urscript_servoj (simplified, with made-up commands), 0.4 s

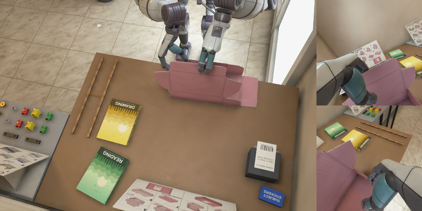R joints 45 10 -41 99 15 -99 128, 701 66 915, 26 61 -75, 30 -79 -54, 54, tips 21 18 153, 30 96 154, 8 88 151. L joints 45 21 -14 110 18 -87 28, 765 192 1089, 22 -13 -97, -97 -8 -21, 60, tips 22 -18 153, 30 -98 155, 6 -99 154. Torso joints 544. Base. Camera 1433 286 2087, -39 -20 -90, -28 96 -8
right: servoj([0.7884, 0.1790, -0.7231, 1.7300, 0.2666, -1.7316, 2.2381])
right: rq_move(139)
right: set_thumb([0.021, 0.018, 0.153])
right: set_index([0.030, 0.096, 0.154])
right: set_middle([0.008, 0.088, 0.151])
left: servoj([0.7812, 0.3641, -0.2524, 1.9216, 0.3077, -1.5097, 0.4865])
left: rq_move(126)
left: set_thumb([0.022, -0.018, 0.153])
left: set_index([0.030, -0.098, 0.155])
left: set_middle([0.006, -0.099, 0.154])
set_torso([0.544])
set_base([0.000, 0.000, 0.0000])

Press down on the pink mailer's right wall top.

right: servoj([0.7781, 0.1741, -0.7139, 1.7151, 0.2805, -1.7047, 2.2385])
right: rq_move(101)
right: set_thumb([0.021, 0.017, 0.153])
right: set_index([0.030, 0.101, 0.155])
right: set_middle([0.000, 0.119, 0.157])
left: servoj([0.7934, 0.3634, -0.2509, 1.9195, 0.3097, -1.5128, 0.4849])
left: rq_move(127)
left: set_thumb([0.021, -0.018, 0.153])
left: set_index([0.030, -0.098, 0.154])
set_torso([0.542])
